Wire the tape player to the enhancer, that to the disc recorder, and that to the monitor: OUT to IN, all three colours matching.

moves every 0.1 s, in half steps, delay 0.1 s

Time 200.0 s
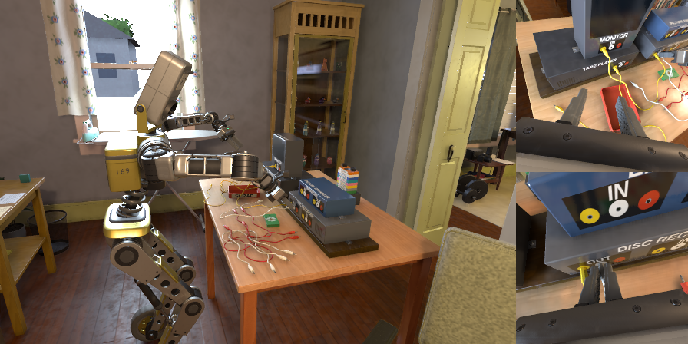C518 R539636557567572518527500404009e490569481 L479594648571567477468501405047e371570676

hold
hold
R500500500500500500510
hold
hold
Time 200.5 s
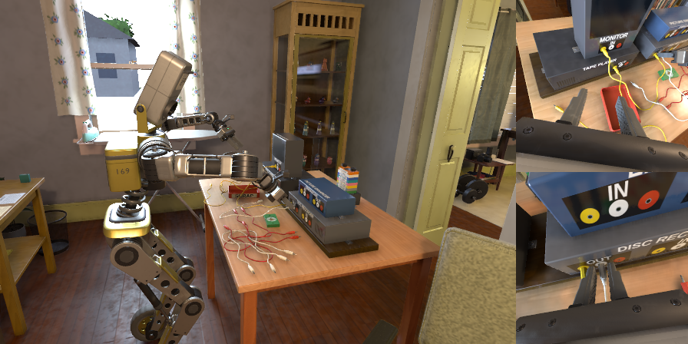C518 R539636557567572518527500404019e490569481 L479594648571567477468501405047e371570676

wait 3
R488488497
R475476494500498500503
R459464496500488500500
R446464501500476500505
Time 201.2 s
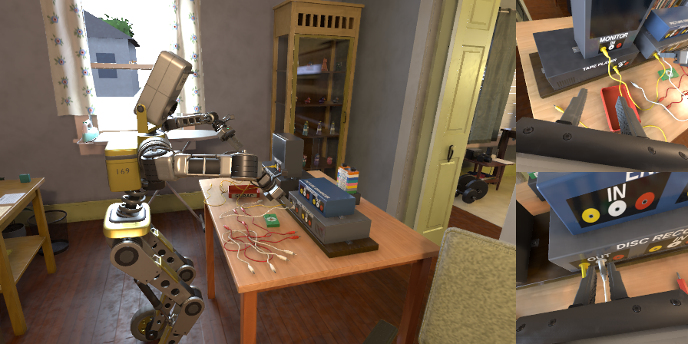C518 R535632556567572520528500404022e489567477 L479594648571567477468501405047e371570676

R441476512500460500500
R444490522500448500505
R446498525500442500500e484490463
R446502525500440500504e485486469
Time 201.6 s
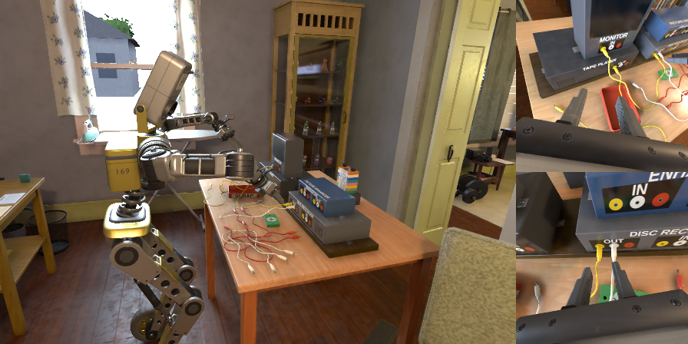C518 R524628558559572536552500415032e486565471 L479594648571567477468501405047e371570676

R446504525500440500500e488488477
R446504523502440500504e488480483
R446506523502440500500e493482493
R446508521500442500503e495488494
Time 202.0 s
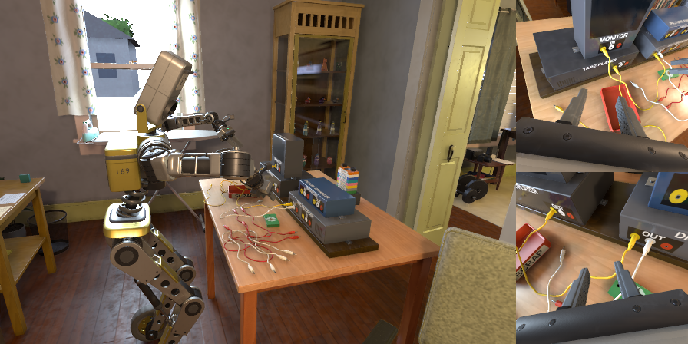C518 R513629564538572558584500445040e483562465 L479594648571567477468501405047e371570676

R450510519500446500500e501484508
R455510516500452500500e503482514
R457510516500454500500e507512507
R453516515500452500500e505552491
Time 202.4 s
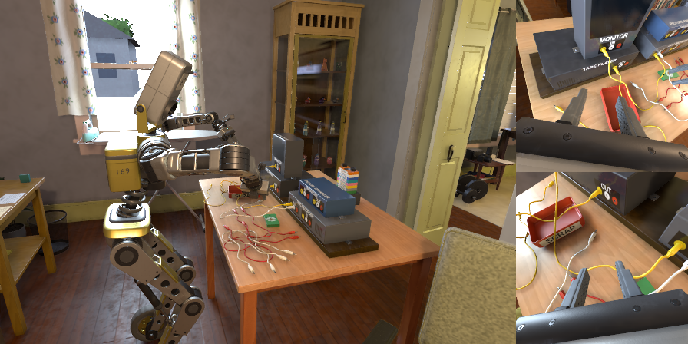C518 R502630568513571569598500481043e483558467 L479594648571567477468501405047e371570676

R449518513502448500500e505570491
R449520513502446500503
R453518513502450500500
R461518510500460500500
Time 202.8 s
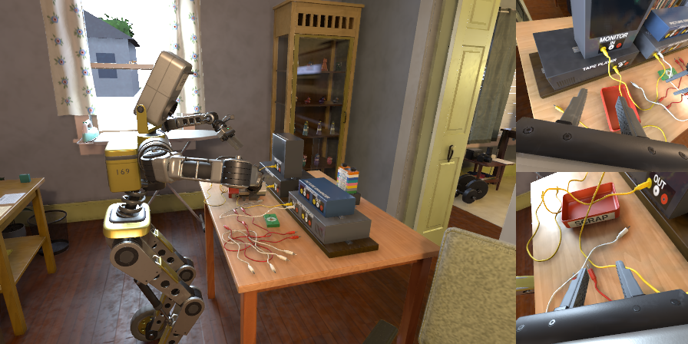C518 R491635571485571569598500522046e485573467 L479594648571567477468501405047e371571676

R475512507500472500500
R488506503
R496504500500496500500
hold
